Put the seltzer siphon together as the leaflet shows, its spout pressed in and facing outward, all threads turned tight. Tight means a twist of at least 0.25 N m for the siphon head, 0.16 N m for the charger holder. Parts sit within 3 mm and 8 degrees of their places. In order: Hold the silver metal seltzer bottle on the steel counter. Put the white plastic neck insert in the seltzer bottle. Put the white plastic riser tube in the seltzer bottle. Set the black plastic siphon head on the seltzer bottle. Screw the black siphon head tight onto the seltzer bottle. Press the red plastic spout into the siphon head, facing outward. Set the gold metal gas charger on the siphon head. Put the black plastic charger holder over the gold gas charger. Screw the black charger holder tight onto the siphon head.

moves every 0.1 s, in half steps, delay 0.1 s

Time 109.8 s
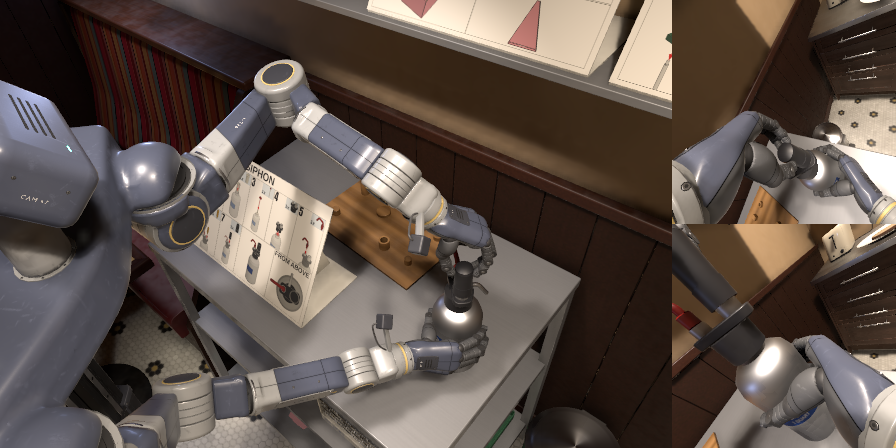C544 R539725406550530581585499448090t516490623i522595625m505595626r489595622l474590609e421690354 L538677401500600501400500509024t516472624i523432625m506434625r490457555l478458551e467624466

L499500497498582499500t501485496
L498502499498578499500
L498502499500580500500e507558500
L498500499502584501500t500487496i499508498m500506498
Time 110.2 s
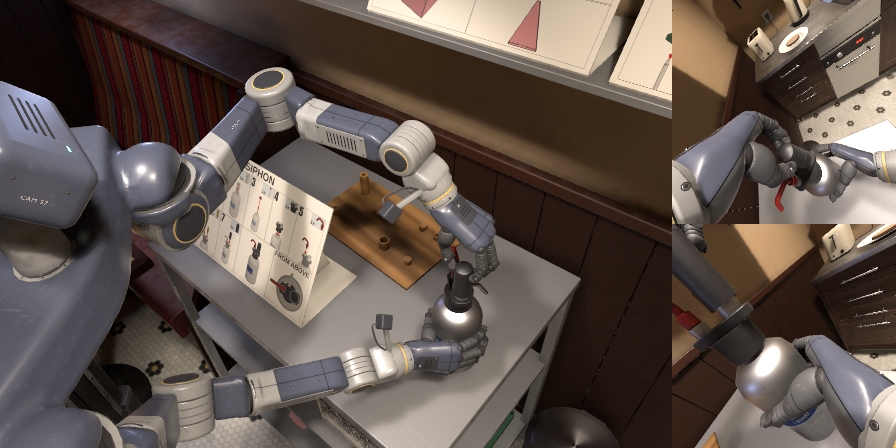C544 R539725406550530581585499448090t516490623i522595625m505595626r489595622l474590609e421690354 L538677402500600500424500565024t516472624i523432625m506434625r490457555l478458551e461629471

L497502498502588501500t500485496i499509498
L497502498500596500500e557532457
L498500499500604500500
L500500500500606500500e574494427
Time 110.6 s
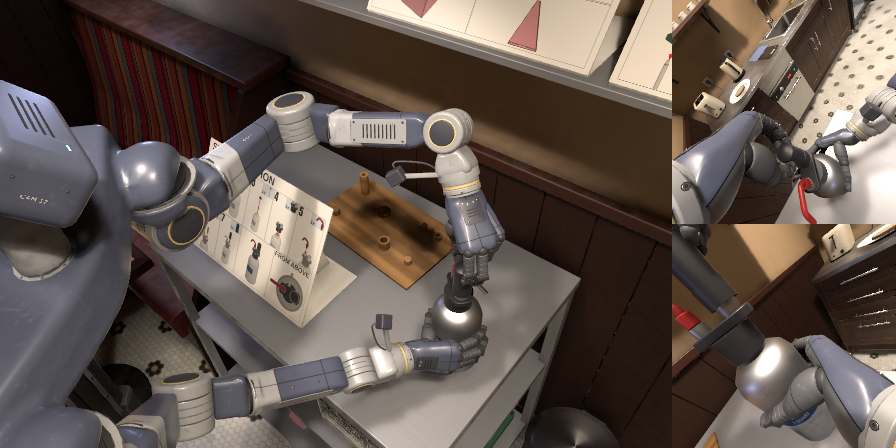C544 R539726406550530581585499448090t516490623i522595625m505595626r489595622l474590609e421690354 L538677402500600500483500599024t514472624i523432625m506433625r490457555l478458551e469639465

L498500499502596501500
L498500499503580499500
L497500501501554498500
L497500501500524500500
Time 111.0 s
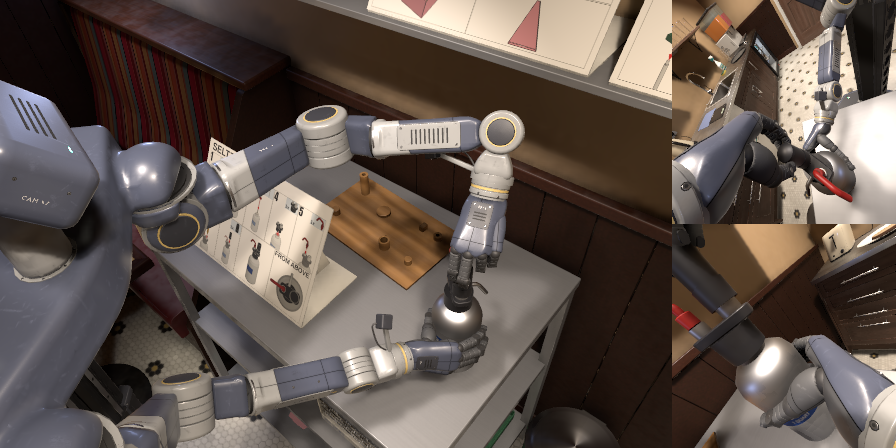C544 R539726406550530581585499448090t516490623i522595625m505595626r489595622l474590609e421690354 L539678401500600499548501588024t514472624i523432625m506434625r490457555l478458551e484637450

L497500501502506501500
hold
hold
L498498499503496499500t501492498i500504499m500503499
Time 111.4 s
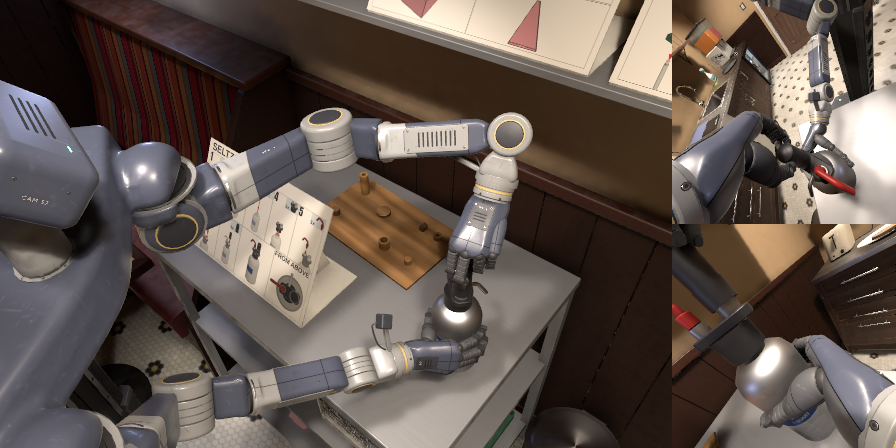C544 R539726406550530581585499448090t516490623i522595625m505595626r489595622l474590609e421690354 L539678401500600499553501585024t514472624i523432625m506434625r490457555l478458551e486637447

L497496498503488499500t501500500i500501500m500501500
L497496498501466498500t500501500i500498500m500498500e480502532
L498498499500442500500t500502500i500497500m500497500
L499498502500418500500t501502500i500495500m500496500e446512567
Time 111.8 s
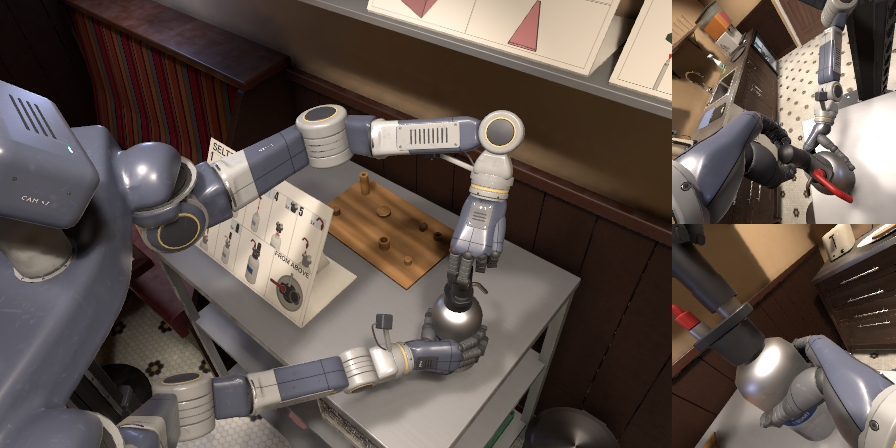C544 R539726406550530581585499448090t516490623i522595625m505595626r489595622l474590609e421690354 L539677401500600500543500590028t514475624i523432625m506433625r490457555l478458551e483637450

L500500500501402498500t501504500m500495500r500501502l500501501
L498500499501394498500r501504503l501503503e428496569
L499498497498394499500r500501505l500501504e433474558
L499496497497404498500i501500500r500501504l501501503e444446542
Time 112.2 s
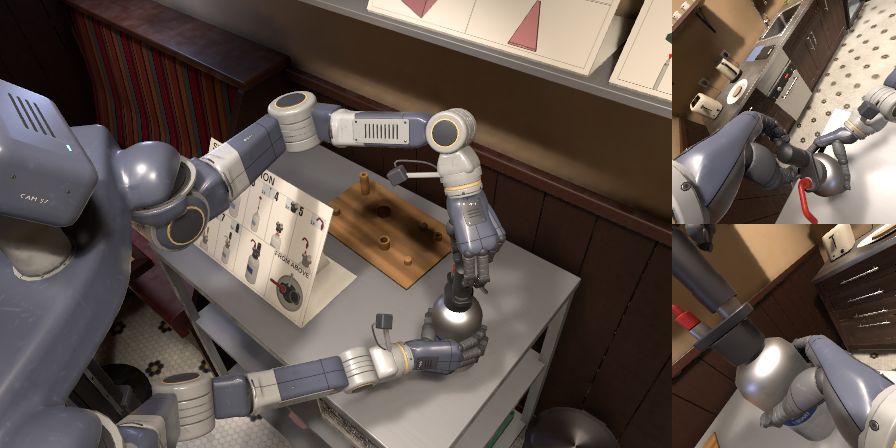C544 R539726406550530581585499448090t516490623i522595625m505595626r489595622l474590609e421690354 L538677402499600501466499594037t514479624i523427625m506427625r490460558l478460553e470638465

L499498497498414499500r500500506l501501505
L499498497499418497500l501501504
L498500496499420497500r500500504l500500503e492448497
L497500498500422500500e507480493
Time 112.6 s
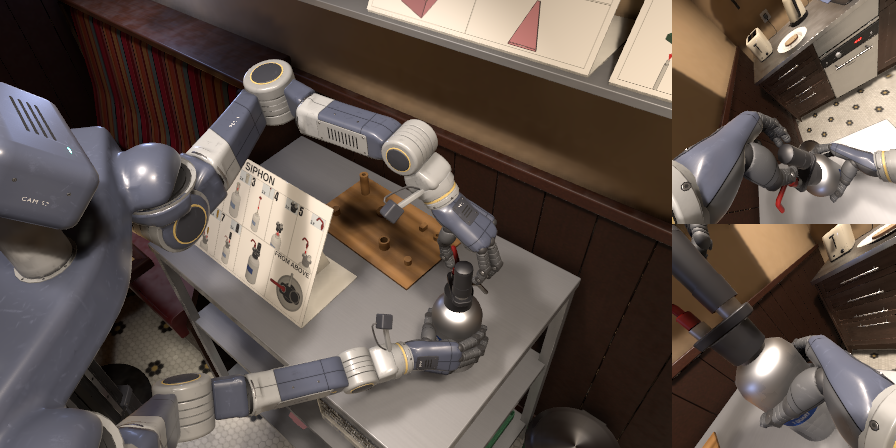C544 R539726406550530581585499448090t516490623i522595625m505595626r489595622l474590609e421690354 L539677401500600500416500554037t514479624i524427625m506427625r490460564l479461558e461625470

L499500497500416500500l500500501e530522484
Rt496544502i498475500m500480498r499492501l499497501 L501498498500408500500e549530471
L501498498500402500500t501500500
L499500497500398500500e568476433
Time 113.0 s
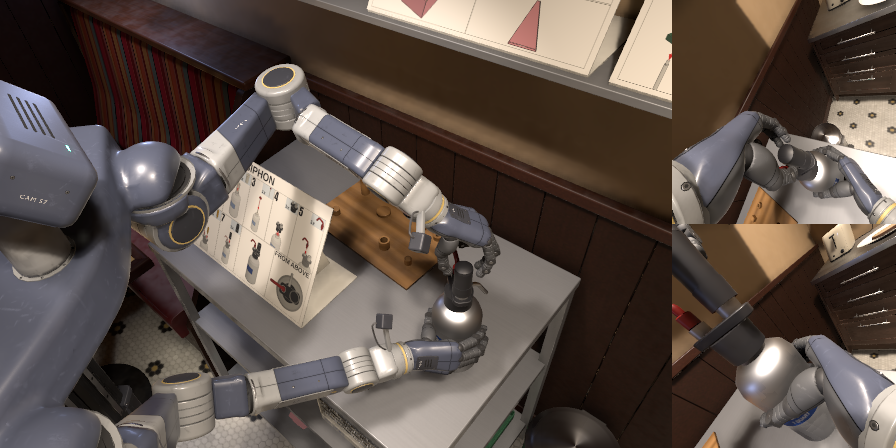C544 R539725406550530581585499448090t516490623i522595625m505595626r488595622l473590609e421690354 L538677402500600500400500491037t514479624i524427625m506427625r490460566l478461559e467626467

R496514499 L499500497500394500500e569468421
L499498497502394501500e568478413
L499498497502394501500e559472407
L497500498502394501500e546452403
